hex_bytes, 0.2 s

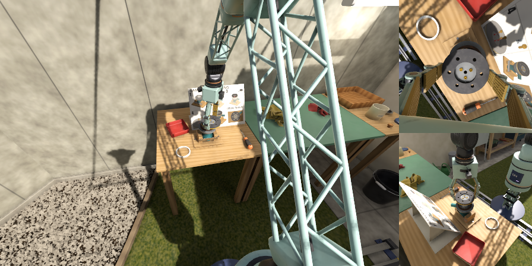R 73 603 783, 0 100 0, 41 -1 91, 122. Base. Camera 778, 0 67 74, 100 0 0

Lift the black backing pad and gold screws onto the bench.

5ED7BA7C58008008005C5800800800
